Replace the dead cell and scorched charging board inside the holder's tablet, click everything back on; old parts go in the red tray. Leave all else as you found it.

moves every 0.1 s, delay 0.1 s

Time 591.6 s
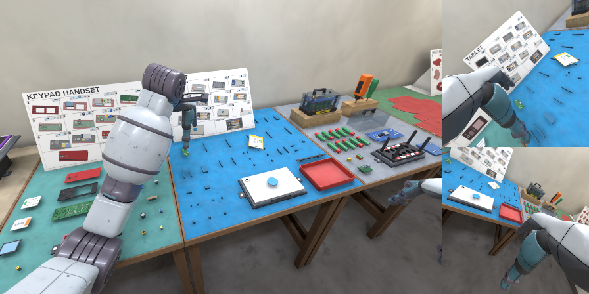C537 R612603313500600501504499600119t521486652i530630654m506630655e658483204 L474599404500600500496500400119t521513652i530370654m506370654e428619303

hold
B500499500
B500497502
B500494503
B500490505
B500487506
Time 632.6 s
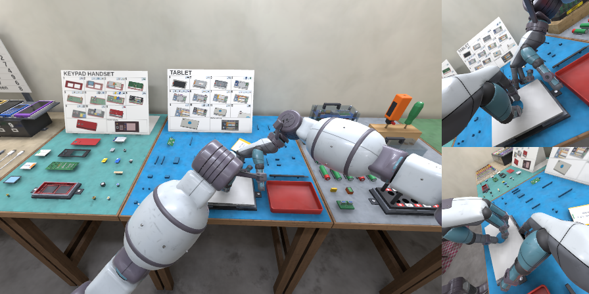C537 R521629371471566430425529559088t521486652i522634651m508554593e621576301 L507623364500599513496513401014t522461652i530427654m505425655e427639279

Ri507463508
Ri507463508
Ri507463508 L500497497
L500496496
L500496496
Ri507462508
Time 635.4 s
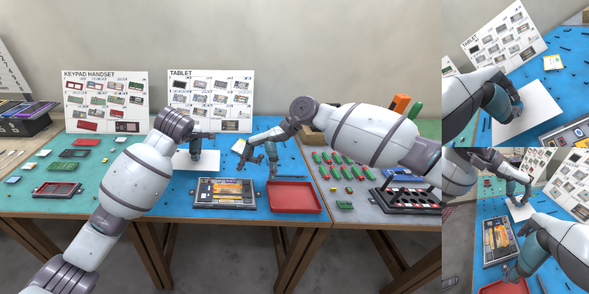C537 R533620375482590460421511560068t522499653i522621655m508554593e635568292 L479622405502599511497511401014t522461652i530427653m505425655e417626292

R509496489517499499500t500504500 L502517507
R509495489517499499500t500504500 L501514501
R508497489517500500500t500504500 L501509499501500499500
R508497491516500500500t500504500
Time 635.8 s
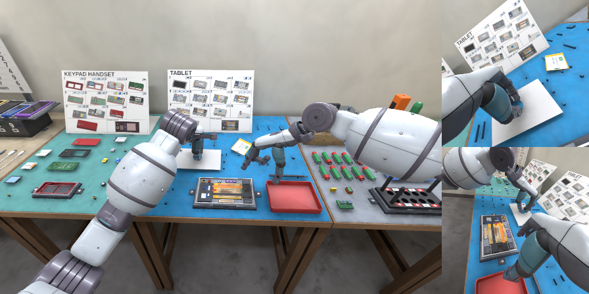C537 R537619372484597484420497560063t522504653i522621655m508554593e645566282 L480628408502599511497511401014t522461652i530427653m505425655e418628291

R507498493513499500500t500504500
R505499494510499500500t500504500 L500500501t502478493
R502500497505500500500t500504500 Lt501486495i500506497m501503497
Rt500504500 Lt500502499i500492500m500492499
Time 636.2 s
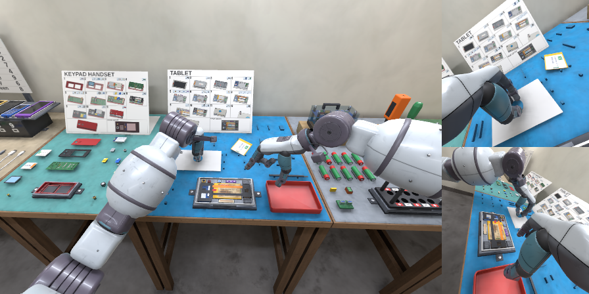C537 R539618369485599502420486558059t522509653i522621655m508554593e650566275 L480628408502599512497512401014t522461652i530427653m505425655e417628291

Rt500503499 Lt499514501i500482501m500484500
Rt500503498 Lt499517502i499481502
Rt500503495 Li499483501m500486500
Rt500504493 Lt500506500i500494500m500495500
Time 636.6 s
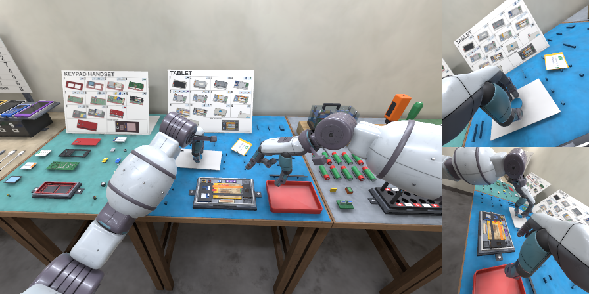C537 R539618369485599502420486558055t522512653i522621655m508554593e650566275 L480628408502599512497512401038t521470653i530412654m505412654e418628291

Rt500503494 Lt500501500i501500500m500499500
Rt500501497 L500499500i500503500
Rt500502496 L500495500i500502500
Rt502505491 L500488500
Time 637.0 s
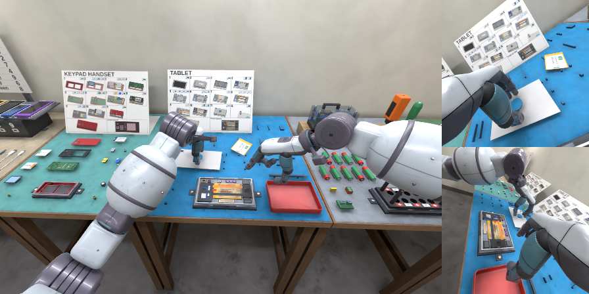C537 R539618370485599502420486558051t522517646i522621655m508554593e650566275 L480628408502599512497512401048t521476653i530407655m505408654e417628291

Rt502506490 L500482500
Rt501507491 L500480500
Rt501508495 L500487500
L500495500
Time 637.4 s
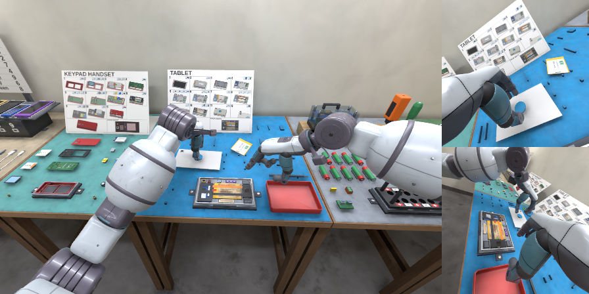C537 R539618370485599502420486558044t524523636i522621655m508554593e650566276 L480622408502599512497512401047t521476653i530408655m505408654e418626293

Rt500505499
Rt500504500
Rt500505500
Rt500505500
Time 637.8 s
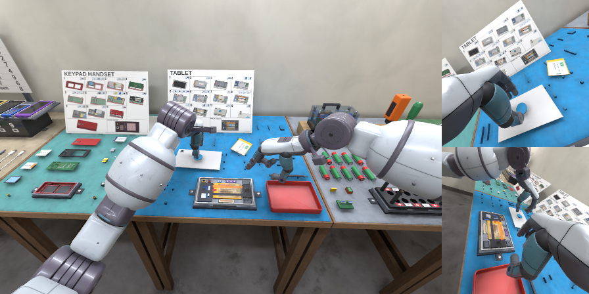C537 R539618370485599502420486558037t524531633i522621655m508554593e650566275 L480620408502599512497512401047t521476653i530408654m505408654e418625294

Rt500505500 L500501501
Rt500504500 L500502502
Rt500503500
Rt500502500
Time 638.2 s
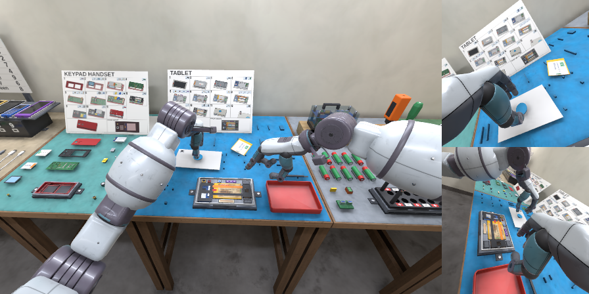C537 R539618370485599502420486558031t524536634i522621655m508554593e650566275 L480621409502599512497512401047t521476653i530408654m505408654e418625294

Rt500502500
Rt500502500
Rt500502500
Rt500505500
Rt500505500 Lt500504501i499495502m500505498
Rt500506500 Lt500515502i497482502m501521485
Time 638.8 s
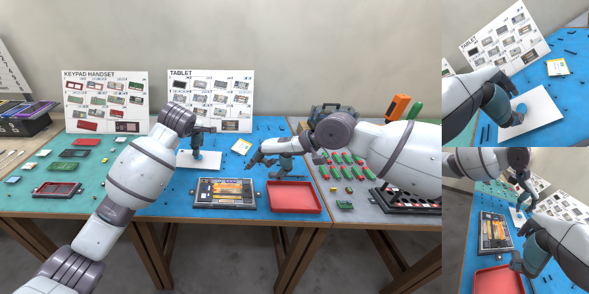C537 R539618370485599502420486558027t524541634i522622655m508554593e650566275 L480621409502599512497512401047t521476653i530408655m505408654e418625294

Rt500506500 Lt500528501i494472501m502536461
Rt500507499 Lt500532498i493473498m502530449
Rt500506499 Lt501524497i495480496m502516456
Rt500502499i499498501m500500498
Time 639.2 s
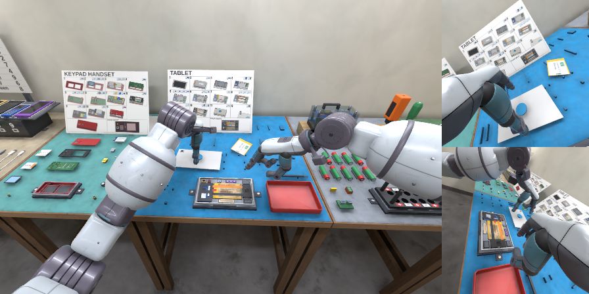C537 R539618370485599502420486558019t524548633i522622655m508554593e650566275 L480621409502599512497512401074t521506654i523378655m508444609e418625294

Rm500500496 Lt500505499m501501490
Lm500500497
Rm500500496
Rt501506497i501490502m500500497
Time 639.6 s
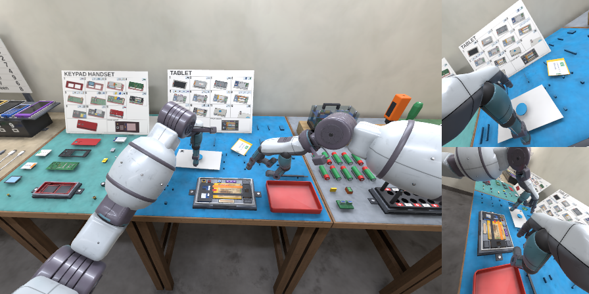C537 R539618370485599502420486558017t524549633i521619656m508554590e650566275 L480621409502599512497512401085t521514652i522371653m508446593e418625294

Rt500493501i500503499m500500504
Rt500495501i500501499
Rt500493502i500503498
Rt500492500
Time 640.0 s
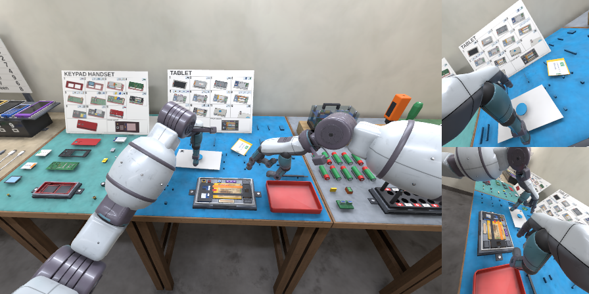C537 R539618370485599502420486558020t524546633i521619655m508554592e650566275 L480621409502599512497512401085t521514652i522371653m508446593e418625294

Rt500483500i500497499
Rt500486500i500496500
Rt500494500i500495500
Rt500494500i500494500
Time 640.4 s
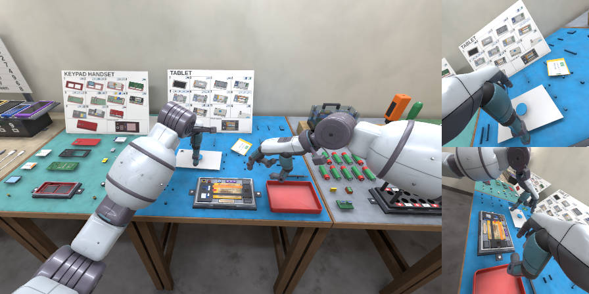C537 R539618370485599502420486558033t524531633i522615654m508554593e650566275 L480621409502599512497512401085t521514652i522371653m508446593e418625294

Ri500495500
Ri500495500
Ri500494500
Ri500494499
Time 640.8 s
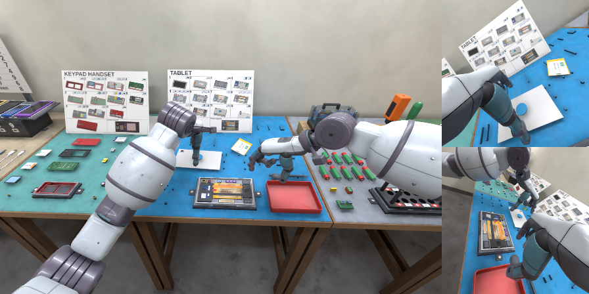C537 R539618370485599502420486558034t524527633i522608655m508554593e650566275 L480621409502599512497512401085t521514652i522371653m508446593e418625294

Ri500495496
Ri501494492
Ri501496491
Ri501496492
